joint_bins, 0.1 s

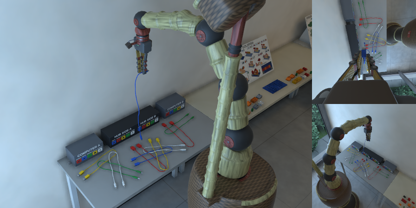R joints -7 17 12 78 -1 72 97, 655 74 514, 1 -2 -100, -100 -1 -1, 15. Torso joints 339. Base. Camera -592 879 1423, 65 -46 -61, -57 -82 3

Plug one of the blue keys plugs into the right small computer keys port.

132 128 129 130 129 126 134 18 128 128 128 128
